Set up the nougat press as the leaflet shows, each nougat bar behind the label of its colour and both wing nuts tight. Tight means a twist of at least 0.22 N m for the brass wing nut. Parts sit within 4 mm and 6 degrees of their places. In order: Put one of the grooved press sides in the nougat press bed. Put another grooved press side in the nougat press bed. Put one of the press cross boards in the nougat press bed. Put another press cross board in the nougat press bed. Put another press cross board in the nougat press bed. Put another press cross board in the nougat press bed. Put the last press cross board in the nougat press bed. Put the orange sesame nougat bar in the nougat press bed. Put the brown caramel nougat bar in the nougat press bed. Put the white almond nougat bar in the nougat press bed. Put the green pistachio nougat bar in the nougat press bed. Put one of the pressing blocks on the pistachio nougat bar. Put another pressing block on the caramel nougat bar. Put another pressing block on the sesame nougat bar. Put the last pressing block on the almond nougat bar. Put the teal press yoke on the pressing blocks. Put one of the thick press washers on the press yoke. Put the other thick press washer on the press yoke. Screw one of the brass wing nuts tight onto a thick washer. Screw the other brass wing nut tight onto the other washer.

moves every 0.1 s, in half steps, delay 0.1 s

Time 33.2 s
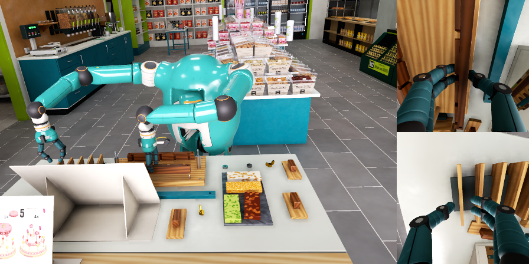C524 R332651536509600501599491512029t500477645i512522647m488523647e356574602 L444652511499600504495504400016t500515644i512482646m488482646e519588498

L506506500504500499500
L507508499506500497500
L506508497504500499500
L503510500
L500512500
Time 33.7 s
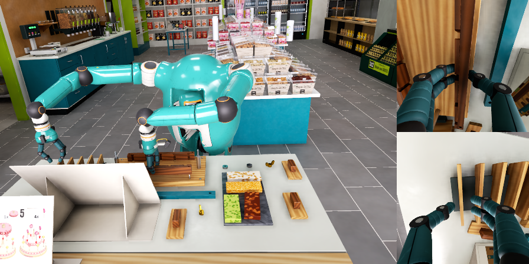C524 R332651536509600501599491512029t500477645i512522647m488523647e356574602 L445654511500600507495507400016t500515644i512482646m488482646e519589498

L499510501
L500510500
L500510500
L500510500
L500510500
